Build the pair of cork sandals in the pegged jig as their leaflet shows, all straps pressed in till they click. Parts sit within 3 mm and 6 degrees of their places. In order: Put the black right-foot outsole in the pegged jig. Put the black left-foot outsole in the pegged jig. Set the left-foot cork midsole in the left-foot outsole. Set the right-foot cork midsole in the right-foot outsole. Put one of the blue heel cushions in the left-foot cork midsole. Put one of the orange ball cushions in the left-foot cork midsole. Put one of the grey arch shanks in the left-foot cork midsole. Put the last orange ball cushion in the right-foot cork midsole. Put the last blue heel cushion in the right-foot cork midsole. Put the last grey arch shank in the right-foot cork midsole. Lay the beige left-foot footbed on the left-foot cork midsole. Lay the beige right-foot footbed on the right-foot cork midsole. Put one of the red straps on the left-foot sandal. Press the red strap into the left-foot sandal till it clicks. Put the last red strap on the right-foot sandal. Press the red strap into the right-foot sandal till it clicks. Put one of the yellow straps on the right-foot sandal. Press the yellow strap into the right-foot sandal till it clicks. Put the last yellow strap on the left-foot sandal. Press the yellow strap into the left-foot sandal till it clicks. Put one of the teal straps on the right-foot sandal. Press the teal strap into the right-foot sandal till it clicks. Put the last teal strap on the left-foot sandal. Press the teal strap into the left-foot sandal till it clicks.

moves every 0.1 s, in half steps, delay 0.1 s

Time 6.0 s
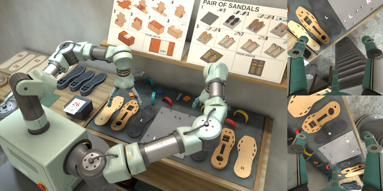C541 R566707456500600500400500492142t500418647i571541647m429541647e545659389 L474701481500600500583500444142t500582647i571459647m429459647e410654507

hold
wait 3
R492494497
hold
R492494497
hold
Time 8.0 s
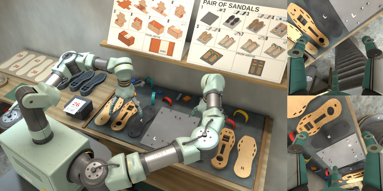C541 R566722456501600499400501493142t500418647i571541647m429541647e545671389 L474717481500600500583500444142t500582647i571459647m429459647e410667507

R496546499e499554510 L496548499e503552499
R496548499e497554509 L496548499e503554499
R496552499e497556509 L496552499e503556499
R496554499e497558509 L497554501e502558501
R496552499e497558509 L498554499e503558499
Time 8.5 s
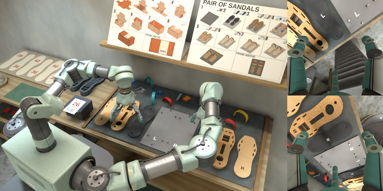C541 R566732456501600499400501493142t500418647i571541647m429541647e545682389 L474727481500600500583500444142t500582647i571459647m429459647e410678507

R496554499e499560510 L498554499e502560501
R498550499e497556509 L496552499e503556499
R498552499e499558510 L496554499e502558501
R498548499e497552508 L496550499e502554501
R496540499e497548509 L498542499e503548499
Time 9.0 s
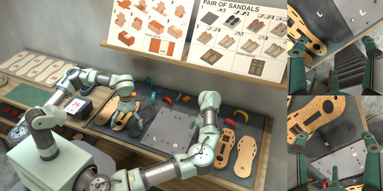C541 R566744456501600499400501492142t500418647i571541647m429541647e545694389 L474739481500600500583500444142t500582647i571459647m429459647e410690507

R496528499e497538509 L498528499e501538496
R496514499
hold
L496498499
hold
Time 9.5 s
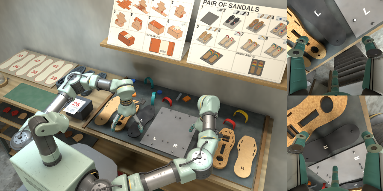C541 R566749456501600499400501493142t500418647i571541647m429541647e545701390 L474744481500600500583500444142t500582647i571459647m429459647e410696507

hold
hold
hold
R498506499495500503500t500508500i493496500m507496500 L499500502500488500500t500492500i493504500m507504500
R497514501490500505500t500512500i490494500m510494500 L501502504498476499500t500488500i489506500m511506500
R497520501485500508500t500511500i490494500m510494500 L504506508497458501500t500489500i490506500m510506500
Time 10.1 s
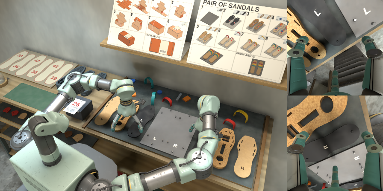C541 R566749456500600499400500493142t500420647i569540647m431540647e545701390 L474744481500600500584500445142t500580647i570460647m430460647e410697507

R497522503484500509500t500509499i491495499m509495499 L505506510497448501500t500491500i491505500m509505500
R499522502482500509500t500506500i491495500m509495500 L507508511497434503500t500494500i490506500m510506500
R499520502485500508500t500505500i491495500m510495500 L509506511497424503500t500495500i490506500m510506500
R499518502485500506500t500505500i490494500m510494500 L510508514496416505500t500495500i491506500m509505500
R497516501487500506500t500507500i491495500m508495500 L510508514496412505500t500493500i492505500m508505500
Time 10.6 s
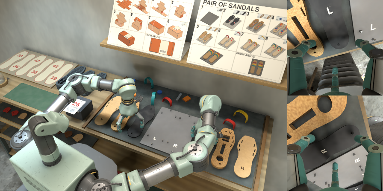C541 R566754457494599488400493493110t500435647i554531647m446531647e542701398 L476746483499600497598501481109t500565647i553469647m447469647e411700507

Rt500508500i496498500m504498500 L510508514496412507500t500492500i496502500m504502500e518530496
R496504499t500508500i497498500m503498500 L510510514497410508500t500492500i497502500m503502500
Rt500501501i494497500m506497500 L512508515497412508500t500499500i494503500m506503500
Rt500517499i473484494m527484494 L512508515499410508500t500483498i473516494m527516494
Rt500502500i500500499m500500499 L511508516499412510500t500498500i500500499m501500500
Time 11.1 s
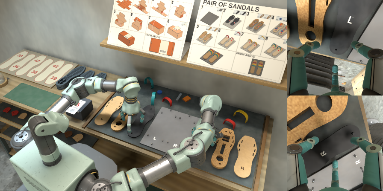C541 R566757457491598482401490493091t500444647i545526647m455526647e541702403 L478748486496600493590506543091t500556647i545474647m455474647e414705506

Rt500502499i501500500m499500500 L509510516499410510500t500498500i501499500m499500500
Ri514508502m486508502 L509510516498412512500i514492502m486492502
L509510516498410512500
L509510516500412513500
L512510515500412513500
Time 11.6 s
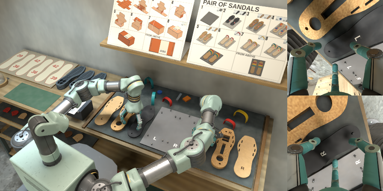C541 R566757457491598482401490493085t500448646i543525647m457525647e541702403 L481750489494599489545513588084t500552647i543475647m457475647e417708505

L510512514502412513500
L512512515501412515500e519504487
L510512514501416515500
L510512514502424513500
L507512511501434511500
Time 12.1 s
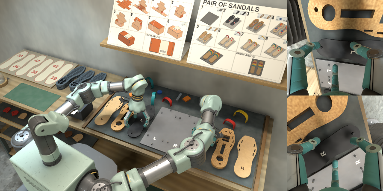C541 R566757457491598482401490493088t500448646i545526647m455526647e541702403 L484753493492599485483513598087t500552647i545474647m455474647e420711503

L506514508501446509500
L503512505499458508500e509508492
L501512503500470506500e511504493
L499506502501482504500e508496494
hold
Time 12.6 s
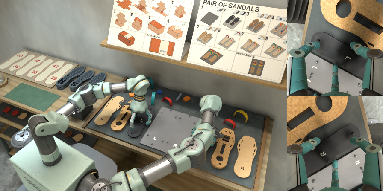C541 R566757457491598482401490493088t500448646i545526647m455526647e541702403 L486756494491598482446510584087t500552647i545474647m455474647e422713502

hold
hold
hold
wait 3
L494494498
hold
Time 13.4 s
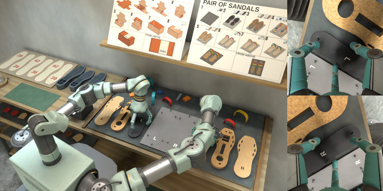C541 R566757457491598482401490493088t500448646i545526647m455526647e541702403 L486757495491598482443509582087t500552647i545474647m455474647e422712502

hold
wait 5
R496504499 L500506500501500498500
R496512499 L503512503
R498518499 L505518504
R498516499 L503518503501500498500
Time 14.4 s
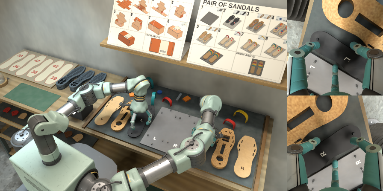C541 R566758457491598482401490493088t500448646i545526647m455526647e541702403 L486757495491598482443510582087t500552647i545474647m455474647e422713502

L500512500
hold
hold
hold
Rt500509500i493496500m507496500 Lt500492500i493504500m507504500
